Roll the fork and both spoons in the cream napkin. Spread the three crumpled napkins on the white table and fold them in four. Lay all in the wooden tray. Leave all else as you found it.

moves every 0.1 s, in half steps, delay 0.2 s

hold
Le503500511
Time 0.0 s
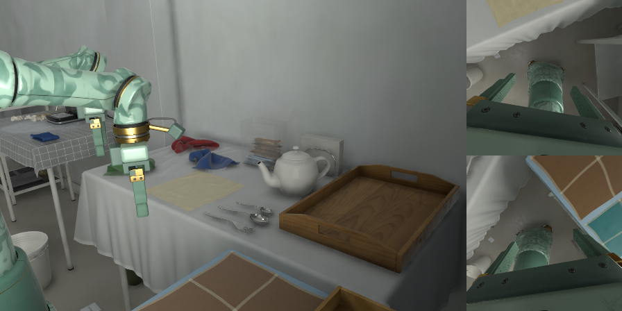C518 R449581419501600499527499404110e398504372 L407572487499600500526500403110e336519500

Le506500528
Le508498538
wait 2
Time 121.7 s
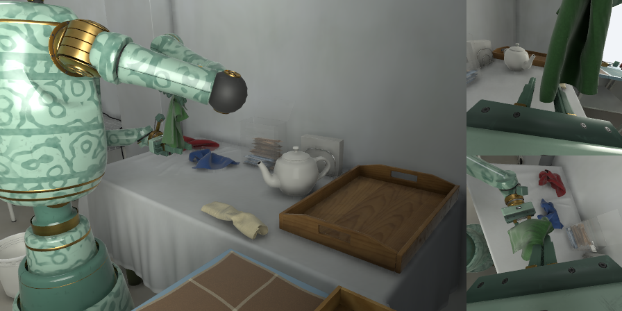C518 R455553548504578563568452555002e493533457 L453594550576507435435505424034e342580570

hold
hold
L499498499500500500466
hold
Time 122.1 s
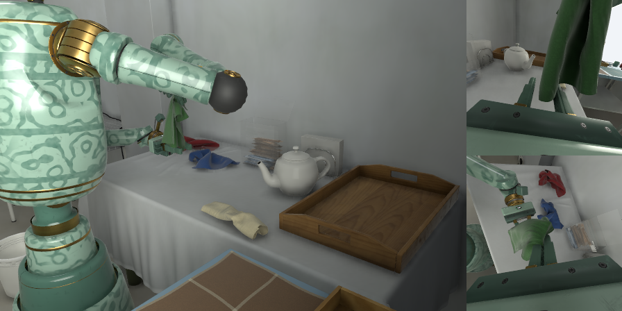C518 R455553548504578563568452555002e493533457 L453594550576507435435505424034e342580570

L500500500
hold
hold
hold
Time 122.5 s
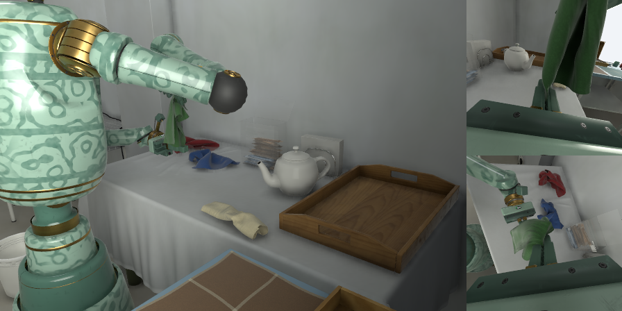C518 R455553548504578563568452555002e493533457 L453594550576507435435505424002e342580570

hold
hold
hold
hold
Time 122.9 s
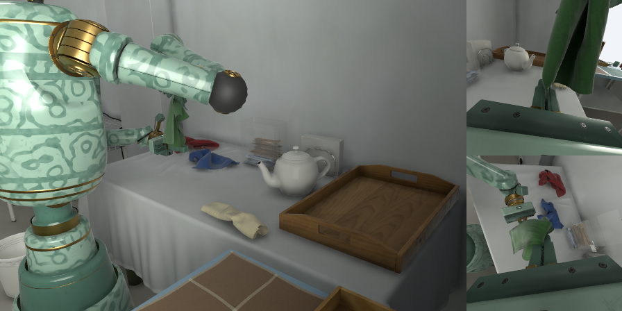C518 R455553548504578563568452555002e493533457 L453594550576507435435505424002e342580570

hold
L494494503503500500500
R500502500 L487490510504498501500
R501504501500498503500 L479484522509498505500
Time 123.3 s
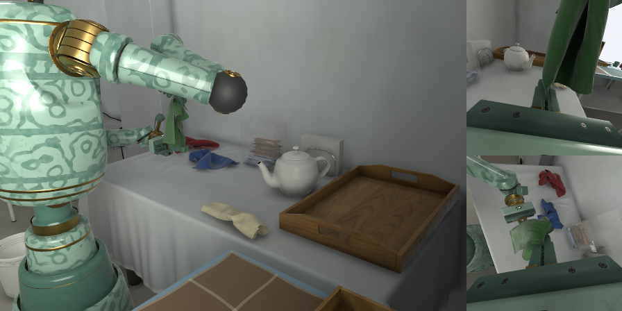C518 R455553548504578563568452555002e493533457 L453594550576507435435506424002e342580570

R503504500 L472476532511496508500
R504506501499498504500 L467468538516496510500
R504508501 L461464540517494511500
R504508501499500504500 L459460543520494511500
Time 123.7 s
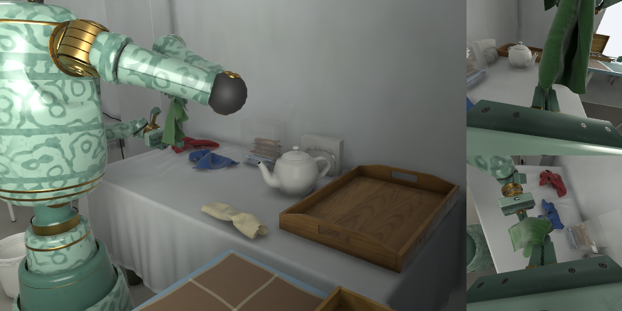C518 R456554548502578563568453556002e492534456 L449590556577515438437508423002e337578575

R506508500499498504500 L460456545521494512500
R504508501497498506500 L464454543523492514500
R504510501499498507500 L467456538523492514500
R504510501 L472456532521494512500
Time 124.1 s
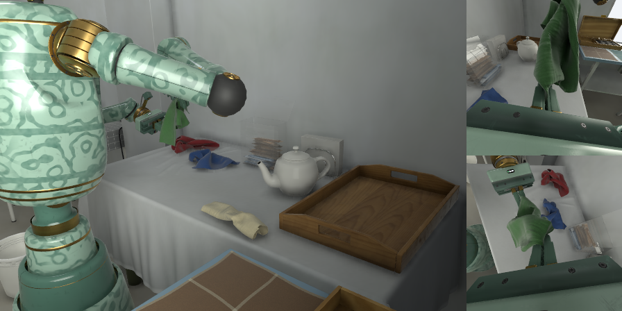C518 R457556548499579561569456557002e492534455 L440582565578532446440514422002e327572587

R503508500499498504500 L481456526521494512500
R501508501499498504500 L489458517523492514500
R500510503500500506500 L493460513522492515500
R499512501502500504500 L497456511524492515500
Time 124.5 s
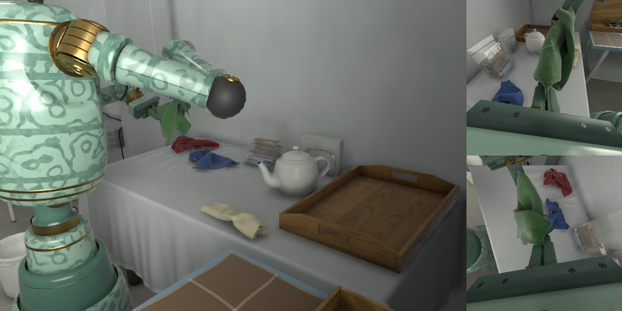C518 R458558548495579560570460559002e492535454 L435573572577547457442522421002e322563597

R499512501502498504500 L497454511524492515500
R497514503500498506500 L499452510526492516500
R496514504502498507500 L502452510526490516500
R497514506502498507500 L502452510527490515500
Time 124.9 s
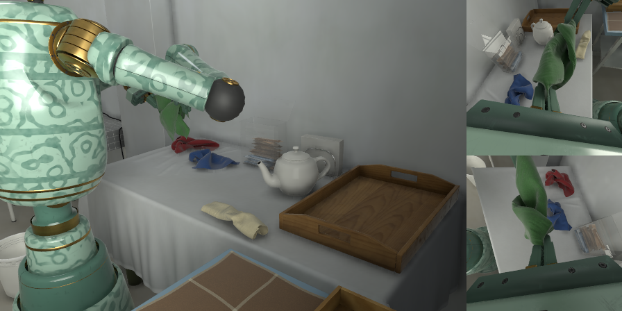C518 R458561549492579561571462559002e491537452 L434563575573562471444530422002e327555604

R497514506502498507500 L500452508527490515500e557450524
R496514504500498506500 L500454508526492514500
R496514504502498504500 L500456508524492512500
R496512504502498504500 L500460508521492512500
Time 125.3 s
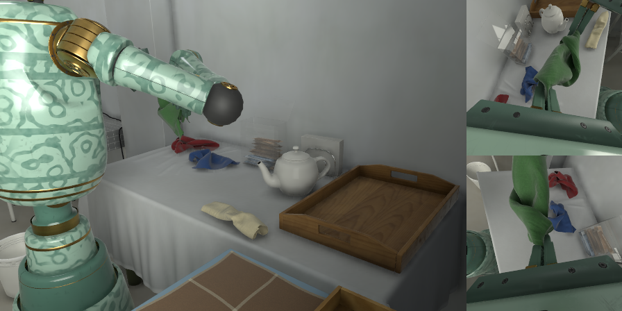C518 R457564551487578561572465560002e490539452 L435553577567574490446539425002e338545611

R496510504502498504500 L500464508517494511500
R497508503502500504500 L500468508516494510500
R496508502502500504500 L500470508514494508500
R497506500 L499474507511496505500
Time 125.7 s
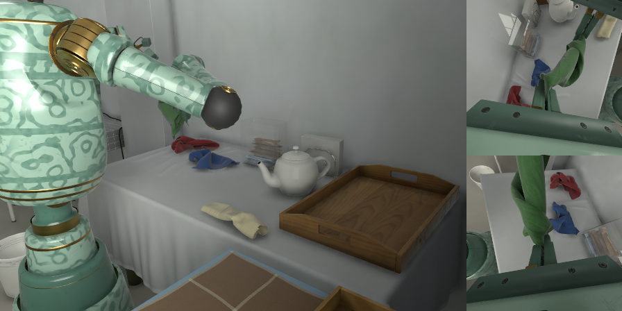C518 R456567552483577562572467561002e489541451 L435545579561579505446545429002e347533615

R499502501 L497480506509498503500
R499500501 L499490504
hold
hold
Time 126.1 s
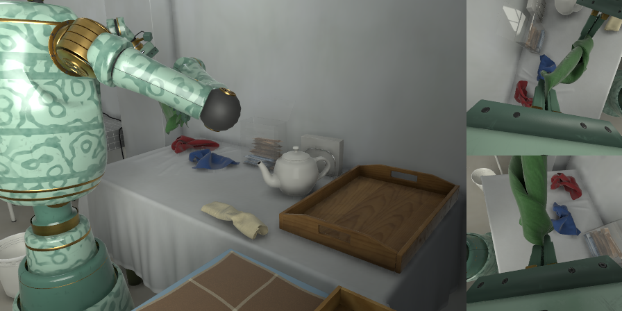C518 R456568552482576562573468561002e488542451 L435541581558581513447549431002e352525616

hold
L499498499
hold
hold
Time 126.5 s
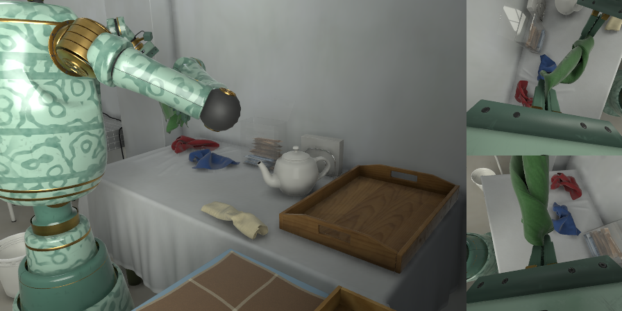C518 R456568552482576562573468561002e488542451 L435541581558581513447549431002e352524616

hold
hold
hold
hold
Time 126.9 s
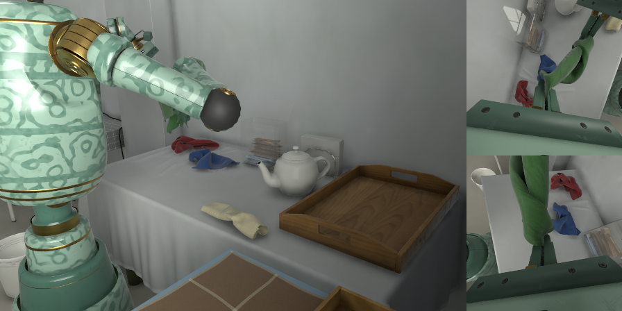C518 R456568552482576562573468561002e488542451 L435540581558581513447549431002e352524616

hold
hold
hold
hold
R499500499501500501518
